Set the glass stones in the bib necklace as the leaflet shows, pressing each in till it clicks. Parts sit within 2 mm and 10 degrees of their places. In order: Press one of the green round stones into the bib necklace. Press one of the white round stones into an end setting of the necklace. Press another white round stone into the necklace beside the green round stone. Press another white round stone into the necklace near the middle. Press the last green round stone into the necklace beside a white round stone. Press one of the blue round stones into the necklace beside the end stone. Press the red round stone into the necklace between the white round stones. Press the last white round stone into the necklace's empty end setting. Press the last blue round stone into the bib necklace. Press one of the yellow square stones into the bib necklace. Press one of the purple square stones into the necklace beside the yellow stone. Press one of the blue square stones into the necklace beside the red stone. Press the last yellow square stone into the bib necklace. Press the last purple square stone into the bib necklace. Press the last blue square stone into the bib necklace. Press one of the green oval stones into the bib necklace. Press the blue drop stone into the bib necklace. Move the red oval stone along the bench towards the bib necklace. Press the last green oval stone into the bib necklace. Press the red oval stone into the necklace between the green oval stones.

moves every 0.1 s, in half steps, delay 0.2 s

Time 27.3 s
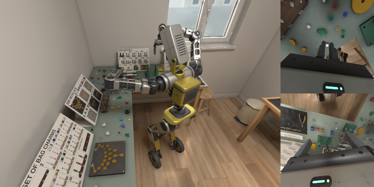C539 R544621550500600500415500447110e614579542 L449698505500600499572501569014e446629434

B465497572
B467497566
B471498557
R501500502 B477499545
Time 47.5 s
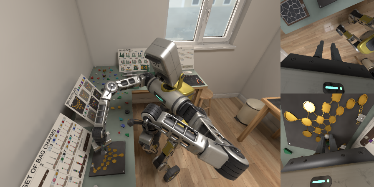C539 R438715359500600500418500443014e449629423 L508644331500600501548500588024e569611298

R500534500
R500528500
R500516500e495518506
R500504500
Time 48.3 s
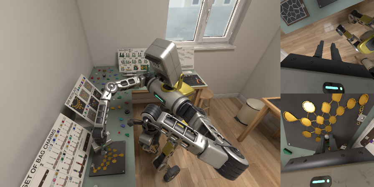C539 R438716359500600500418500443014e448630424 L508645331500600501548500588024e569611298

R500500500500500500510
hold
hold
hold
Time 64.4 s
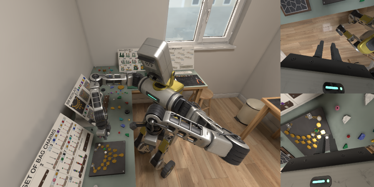C539 R440698374500600500503500600014e419626443 L514645330499600501529500596024e577611309

B493500531
R498500501 B496500519
L497500500
R497502502 L496500501
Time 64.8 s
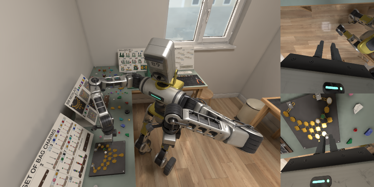C539 R450698366499600500491500600014e422626430 L529645331499600500517500598024e596611319

hold
R500500500
hold
hold
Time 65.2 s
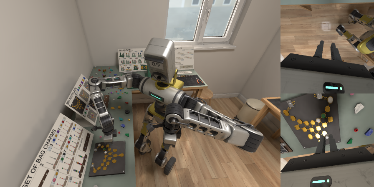C539 R450699365500600500491500600014e421626429 L529645331500600500517500599024e597611320

hold
R492498481
R481498460
R468502434
R459510419500502500500
R464536425
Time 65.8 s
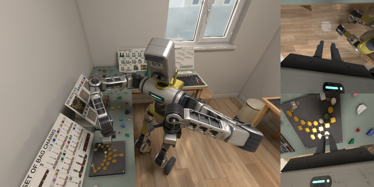C539 R448698361500600500491500600014e423626427 L529645331500600500517500599024e597611320

R474562443
R486564470
R495548489
R500526500
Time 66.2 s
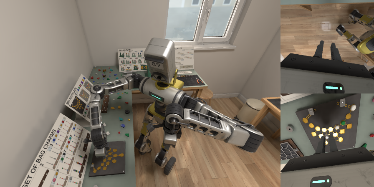C539 R441705347500600501492499600014e428633415 L529645331500600500517500599024e597611320

hold
R498502501
hold
hold
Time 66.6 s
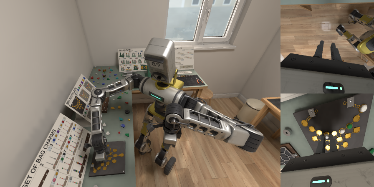C539 R441712345500600500492500600014e429636414 L529645331500600500517500599024e597611320

R499506498499502498500
R497512500
R498512501
R500512500
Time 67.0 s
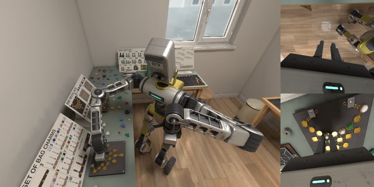C539 R440713345500600500492500600014e429637414 L529645331500600500517500599024e597611320

R502514499
R500518500
R498522501
R498532501
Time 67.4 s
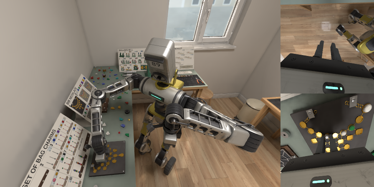C539 R440715345500600499492501600014e429638413 L529645331499600500517500599024e597611320

R498534501
R498528501
R498516501
R498506501
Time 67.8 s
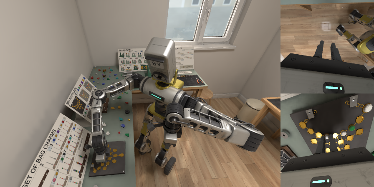C539 R440716345500600500492500600014e430639413 L529644332499600500517500599024e597611320

R498502501
hold
hold
hold
R498502501500500500510
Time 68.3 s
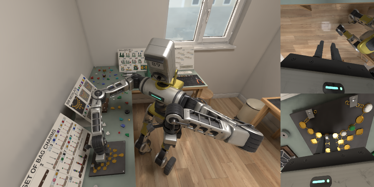C539 R440716345500600499492501600014e429639413 L529645331499600501517500599024e597611320

hold
hold
R500502500
R500498500
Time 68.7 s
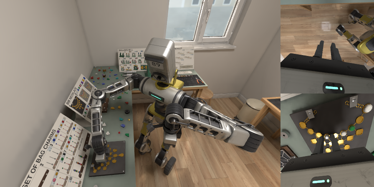C539 R440716345500600499492501600024e429639413 L529645331499600500517500599024e597611320

R500480500
R498454501
R490426514500504500500
R480416534500506500500
R465438562500506500500
R453470585502506499500e462470584
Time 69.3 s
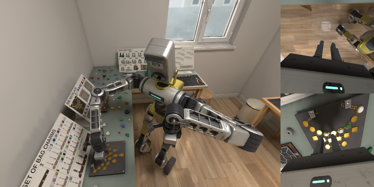C539 R439707346500600500493500600024e428634416 L529645331500600501517500599024e597611320

R444492597502506499500
R444498597502506499500
R445502598503506500500
R444500597501506502500
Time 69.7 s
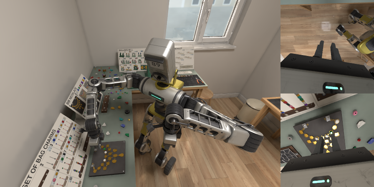C539 R430698363500600500498501600024e420627432 L529645331500600501517499599024e597611320

R447500592500506500500
R453500583
R463500566503504500500
R474500546
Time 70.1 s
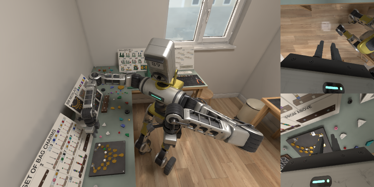C539 R419698383500600500503500600024e416628453 L529645331499600501517500599024e597611320

R486500522
R496500508500500500500
hold
hold
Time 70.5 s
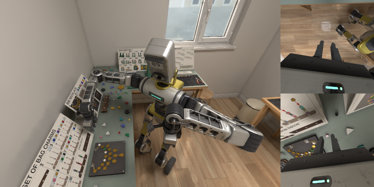C539 R413698393500600501504499600024e416629463 L529645331499600501517500599024e597611320

B499500499
B494500492
B485500480
B473501465
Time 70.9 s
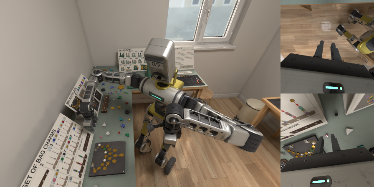C539 R413698394500600500505500600024e416629464 L529645331500600501517500599024e597611320

R501498504 L501498504 B462502451
L500498503 B453503440
R501500504500502500500 B447503432
B444503427
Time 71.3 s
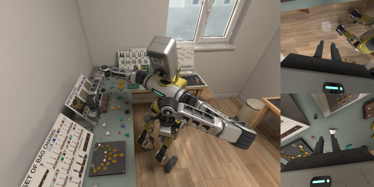C539 R418698418500600501516499599024e427629483 L526645343500600501528499596024e593611323

R501500502 B443504425
L500500500 B444504427
B447504432
B454503440
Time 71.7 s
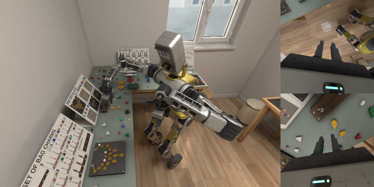C539 R435698462500600500538499593024e456629523 L524644365500600501548500588024e585611331

R499500498 B462502450
R498500497 B472501463
L500502497 B483500478
R498500497
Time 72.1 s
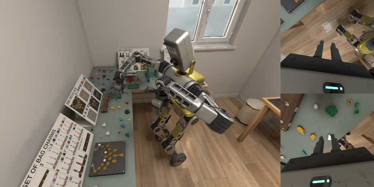C539 R455698493500600500553500585024e489629551 L526644383500600501562500578024e580611339

R497502495500498500500
hold
hold
hold
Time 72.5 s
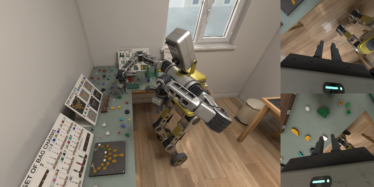C539 R457698496500600500554500584024e496629556 L526645385500600501564500577024e580611340

hold
R500500520
R497500544
R496500570
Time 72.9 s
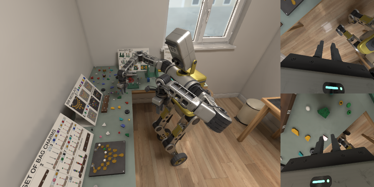C539 R457698497500600500554500584024e496629556 L527645385500600501564500577024e580611340

R494500588500498500500
R494504598
R494510595
R496530577
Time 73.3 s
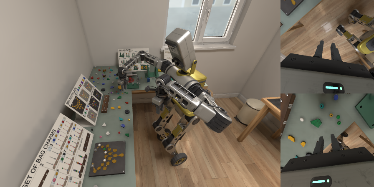C539 R456698512500600500553500585024e502631564 L527645385500600501564500577024e580611340

R497548554
R497550530
R500540510
R500524500
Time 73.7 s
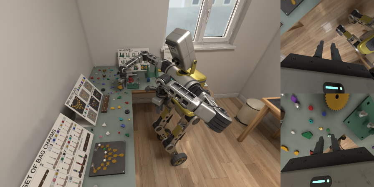C539 R455705527500600500553500585024e510634571 L527645385500600501564500577024e580611340

hold
R500500500
hold
hold
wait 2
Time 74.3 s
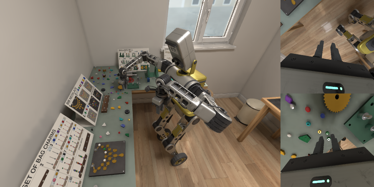C539 R455709527500600500553500585024e509635571 L527645385500600501564500577024e580611340

R499500498
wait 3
R502510499500498500496
R503524500
R503538500
R503546500498500501500
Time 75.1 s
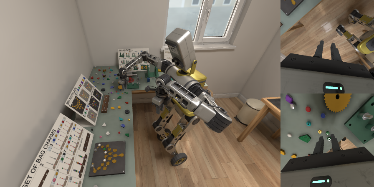C539 R455710527500600500553500585023e509635570 L527645385500600501564500577024e580611340

R500540500e491504494
R500526500e491500494
R499512498
hold
